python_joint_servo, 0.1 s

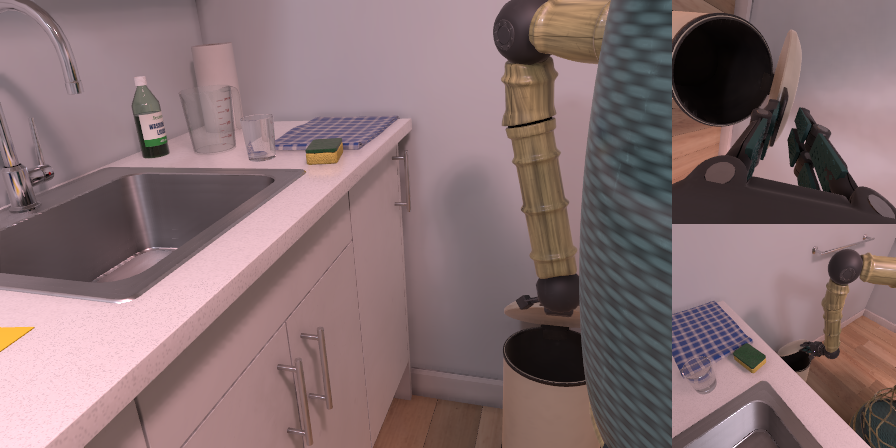R joints 97 -2 -4 110 -140 -62 103, 657 -378 534, 58 -59 -56, 40 -40 83, 24. Torso joints 564. Camera -193 500 1209, 86 -36 -36, -41 -91 -9
arm.servo_j([1.696, -0.029, -0.063, 1.911, -2.448, -1.086, 1.792])
arm.gripper.move(0.024)
torso.move(0.564)

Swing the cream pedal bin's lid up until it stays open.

arm.servo_j([1.792, 0.027, -0.088, 1.922, -2.504, -0.943, 1.743])
arm.gripper.move(0.021)
